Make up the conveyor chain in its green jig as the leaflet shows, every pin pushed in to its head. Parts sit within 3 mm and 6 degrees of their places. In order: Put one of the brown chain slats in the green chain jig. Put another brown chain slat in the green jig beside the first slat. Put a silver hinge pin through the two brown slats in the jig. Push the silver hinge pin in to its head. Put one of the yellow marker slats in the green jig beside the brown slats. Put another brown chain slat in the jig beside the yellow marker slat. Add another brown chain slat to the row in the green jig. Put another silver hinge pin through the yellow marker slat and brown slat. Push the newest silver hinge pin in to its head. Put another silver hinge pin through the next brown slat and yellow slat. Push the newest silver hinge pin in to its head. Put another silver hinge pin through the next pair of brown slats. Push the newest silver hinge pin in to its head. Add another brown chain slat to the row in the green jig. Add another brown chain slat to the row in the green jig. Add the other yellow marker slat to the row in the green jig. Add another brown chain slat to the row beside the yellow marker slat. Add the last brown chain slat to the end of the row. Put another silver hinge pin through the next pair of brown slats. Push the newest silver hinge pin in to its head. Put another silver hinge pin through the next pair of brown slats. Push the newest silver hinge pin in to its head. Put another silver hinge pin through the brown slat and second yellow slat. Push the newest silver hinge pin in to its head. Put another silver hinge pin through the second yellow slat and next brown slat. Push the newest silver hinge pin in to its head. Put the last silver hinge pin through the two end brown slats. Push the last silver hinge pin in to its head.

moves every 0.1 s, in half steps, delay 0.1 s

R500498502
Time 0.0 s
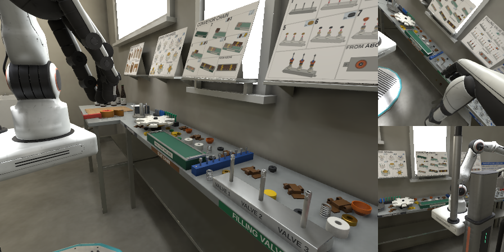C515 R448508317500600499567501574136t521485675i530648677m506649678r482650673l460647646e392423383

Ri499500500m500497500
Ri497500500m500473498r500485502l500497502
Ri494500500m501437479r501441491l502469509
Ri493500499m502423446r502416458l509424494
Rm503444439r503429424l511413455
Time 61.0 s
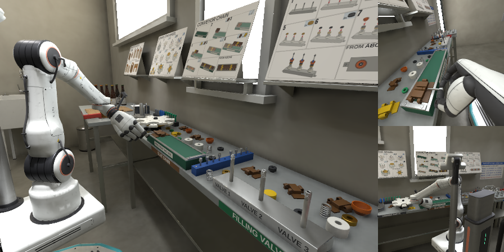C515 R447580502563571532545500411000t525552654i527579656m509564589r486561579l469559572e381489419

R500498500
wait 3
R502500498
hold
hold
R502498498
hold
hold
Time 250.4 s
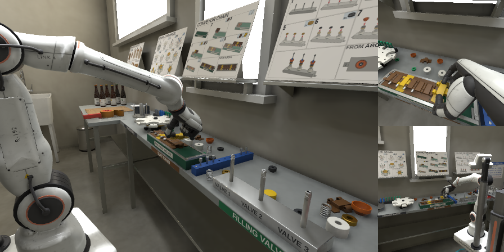C515 R491568461467586540584507554021t524538654i524596656m509564589r486561580l469559572e401489358

R527538469500486500500
R513532483
R503522493500498500500
hold
R500502498
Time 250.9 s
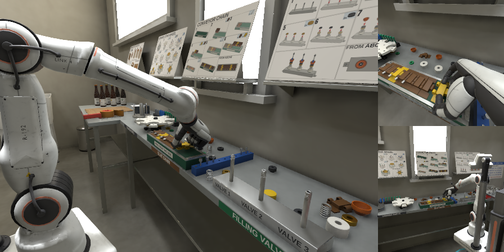C515 R496576456463585537578507562021t524538654i524596656m509564589r486561580l469559572e408488363

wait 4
R498500500
hold
hold
hold
R502508498
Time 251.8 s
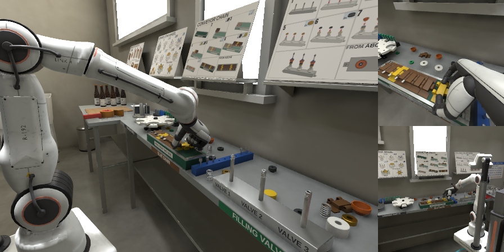C515 R495577456463585537579507561021t524538654i524596656m509564589r486561580l469559572e408488363

R502516498
R502514500
R502504502500500498500
R500502502503500493500
R498504500506500489500
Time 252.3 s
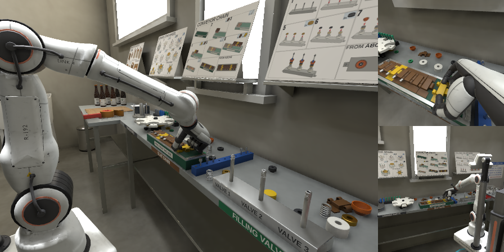C515 R496579456464586537579506561021t524537655i524595656m509564589r486561580l469559572e409488364

R496504503
R497500505502500498500
R495500507
R494500509
R494500511
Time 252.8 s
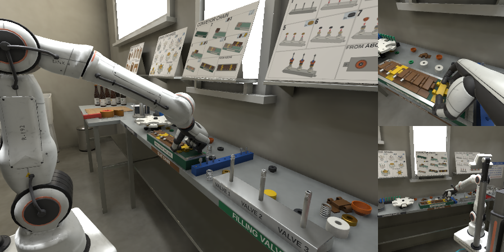C515 R495580457468586539579501562021t524537654i524595656m509564589r486561580l469559572e408488363

R492502510
R493502507
R495502507
hold
hold
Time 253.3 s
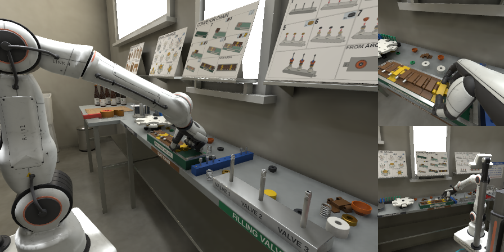C515 R494580460468586539579501562021t524537654i524595656m509564589r486561580l469559572e407488363

hold
Rt501505499i501496499
R498504500t500499500i500499500
R498502500i500501500
Rt500498500i500502500
Rt500498500i500502500
R500500498t499497500i499503500
R500494498t499497500i499504500
R500488500t499499500
R500480500m500499504r500499502l500499502
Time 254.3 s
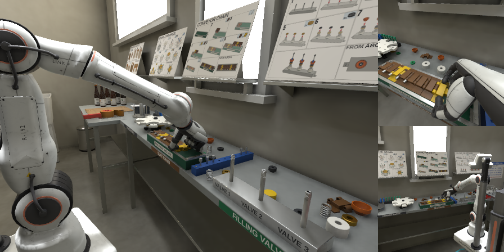C515 R494579460468586539579501562028t523532654i523600656m509564589r486561580l469559572e407489363

R500476498m500498509r500500505l501496504
R500482498t501500500m500497511r500498506l500498506
Rm499499510r500495507
Rm499500507r500496506l501499508
Rr500499506
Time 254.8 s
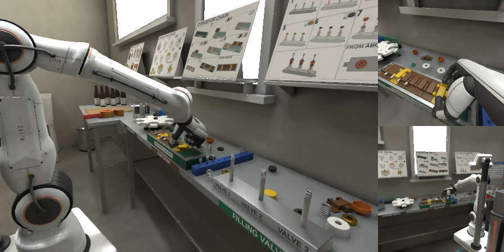C515 R494576460468586539579501562027t523532654i523601656m509561602r486557587l469557578e406489362

R500496502r500501505l501498504
R499484508497494496500r500500503l500500502
R499474518493488493500m500500501r500500502
R501466538483478487500
R504466556478468480500
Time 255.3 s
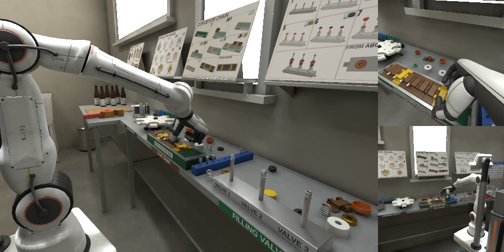C515 R494572462469589534575501566027t524532654i523601656m508561605r486557593l469555585e407489362

R503470575475458472500l501500500
R503482583476452466500
R501492585479448461500
R503500583483448460500
R504506581487448462500
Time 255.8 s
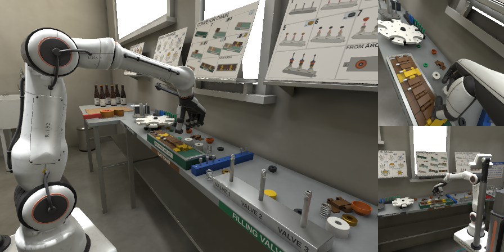C515 R496568482490600502541502591028t524532654i523601656m508561605r486557594l470555585e419490374

R506512580493448461500
R508518580497446462500
R511522575502444463500
R517528572506444464500
R521530569511446470500
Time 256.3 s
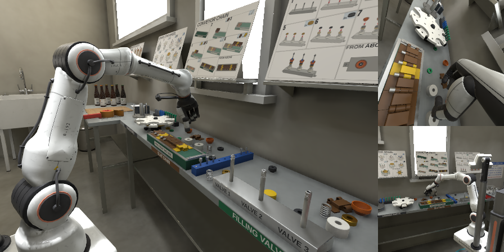C515 R500572504526597499492503600028t524532654i523601656m508561605r486557594l470555585e428494388

R526530564512446476500
R531528558513450479500
R534530553514452485500
R537530548512454490500
R538526540509460494500
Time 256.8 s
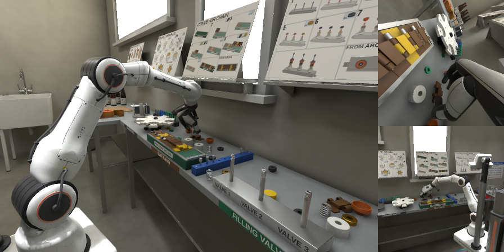C515 R508580522540589523447502585028t524532654i523601656m508561605r486557594l470555585e438502400

R532520531508468497500
R524512522506478499500
R515508514504486501500
R507502505
hold
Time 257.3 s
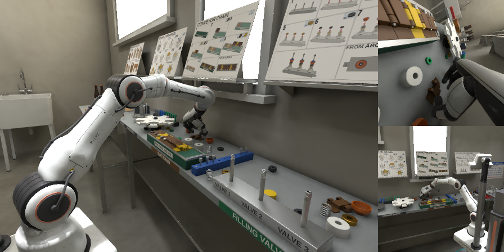C515 R514585530535587536428500570028t524532654i523601656m508561605r486557594l470555585e450514410

R500496498
hold
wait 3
R502496498
hold
hold
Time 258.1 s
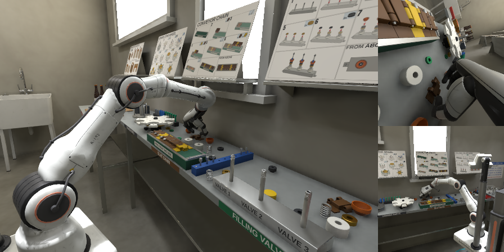C515 R514585530535587536429500570028t524532654i523601656m508561605r486557594l470555585e450514410

hold
R498504498
R496510499
R496518499
R500522498
R500516498
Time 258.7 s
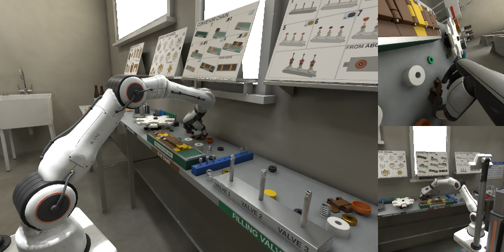C515 R514588530535587536429500570028t524532654i523601656m508561605r486557594l470555585e450514410

hold
hold
hold
Rt501507501i501496501
hold
Ri500496500
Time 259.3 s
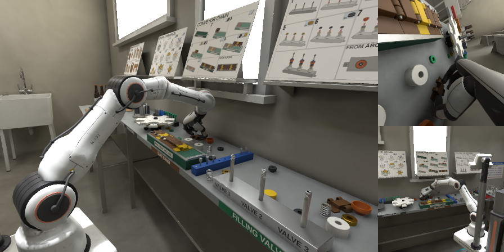C515 R514589530535587536429500570023t524535655i524599656m508561605r486557594l470555585e451514410

Rt500499500i500499500
Rt500501498i500496498m500500498r500500499l500500499
Rt500505497i501493497m500500495r500500496l500500496
Rt500508497i501491496l501500496
Rt501505499i501495499m501500495r500500496l501501496
Rt500503500i500497500m501500496r500500496l501501496
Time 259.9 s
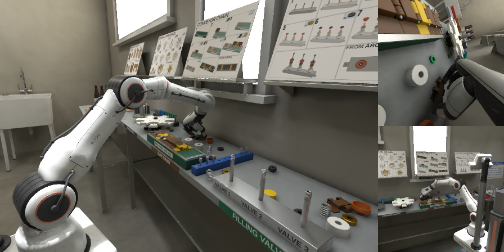C515 R514590530535587536429500570020t524538654i524596655m508562601r486557590l470555582e451514410

Rm500500496r500500496
Rm500500496r500501496l500501497
Rm500500496r500501496l500501497
Rm500500496r499501496l500501497
R500490498
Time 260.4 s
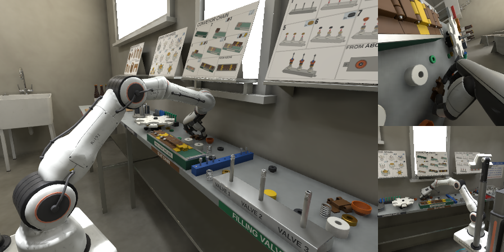C515 R514589530535587536429500570020t524537654i524597656m509562595r486558585l470557576e451514410

R499474496m500501497r499502498l500501498
R494462489501506496500
R484460478505518493500
R477458461507528493500m500501499r500502499l500501499
R476456445505538491500t501505498i501495498r500502498
